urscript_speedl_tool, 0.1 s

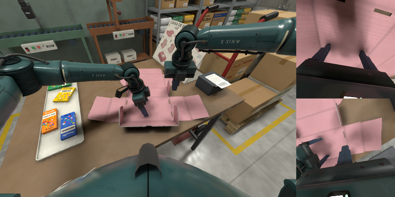R 117 323 385, 0 99 10, 100 0 1, 0. L -11 434 368, 28 96 1, -2 0 100, 90. Base. Head 0 46. Camera 451, 0 71 70, 100 0 0

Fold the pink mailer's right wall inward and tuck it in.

speedl(in_tool([0.233, -0.003, 0.042, 0.00, 0.24, 0.00]), a=5) # right
rq_move(255) # right
speedl(in_tool([0.000, 0.000, 0.000, 0.00, 0.00, 0.00]), a=5) # left
rq_move(46) # left
set_base([0.000, 0.000, 0.00])
set_head([0.00, 0.00])
